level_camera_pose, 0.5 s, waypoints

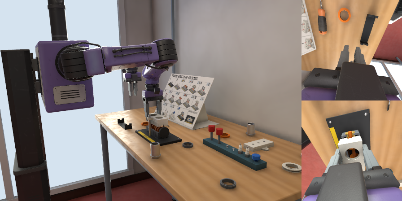R 0 308 1210, 0 100 0, 91 0 42, 55. L -111 235 1426, 0 100 0, -91 0 -40, 18. Base. Camera 416, -1 19 98, 100 4 0
R500577553500600500591500542055 L472559606500600500409500460018 B500500500

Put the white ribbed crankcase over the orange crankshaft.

R500581552500600500591500542045
